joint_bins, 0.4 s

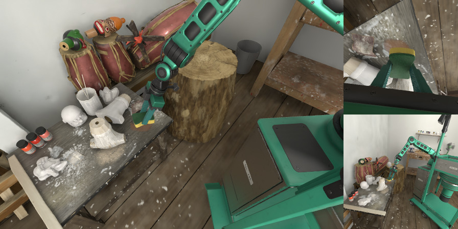R joints -46 62 17 95 -4 7 -49, 546 593 79, -10 43 -90, -98 -21 1, 49. Camera 55 494 733, 61 -4 -79, -7 -100 0

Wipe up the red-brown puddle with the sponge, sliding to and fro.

135 135 123 120 124 129 124 94
